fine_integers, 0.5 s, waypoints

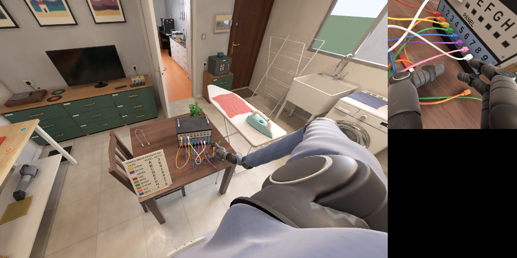R 672 -546 802, 89 20 -42, 40 -79 47, 41, tips 0 -29 168, 15 46 178, -15 22 167. Base. Camera 124 -55 1738, 61 -39 -69, -54 -84 0
67170,-54615,80189,23278,9336,15889,4111,0,-2937,16826,1517,4638,17800,-1517,2210,16665,0,0,0

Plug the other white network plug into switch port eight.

67180,-54604,80177,23282,9333,15885,5985,0,-3954,17655,1517,4643,17863,-1517,3875,17377,-4,13,0
